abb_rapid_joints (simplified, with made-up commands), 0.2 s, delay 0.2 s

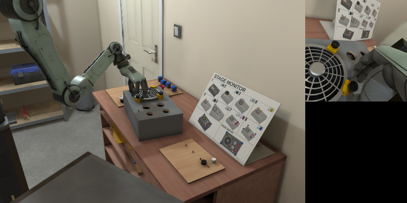R joints -21 12 106 -40 -111 71, 557 49 164, 0 0 -100, 39 -92 0, 38, tips 18 28 148, 32 85 150, 8 85 150, -13 51 74. Torso joints 794. Base. Camera -68 -1046 747, 49 75 -45, 83 -56 -2
MoveAbsJ [-20.7,11.8,105.8,-40.1,-110.5,71.0], v10, fine, tool0;
g_MoveTo 37.9;
Set_thumb [17.9,28.0,148.3];
Set_index [32.2,85.3,149.8];
Set_middle [7.8,84.5,150.1];
Set_ring [-13.4,50.5,73.6];
Set_torso [794.3];
Set_base [0.0,0.0,0.0];

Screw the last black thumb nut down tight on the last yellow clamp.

MoveAbsJ [-20.5,12.1,106.9,-40.3,-111.3,69.5], v50, fine, tool0;
g_MoveTo 36.1;
Set_thumb [18.7,28.2,148.9];
Set_index [30.7,83.7,150.3];
Set_middle [7.8,83.8,150.1];
Set_ring [-13.4,48.0,79.4];
Set_base [0.2,0.0,0.0];
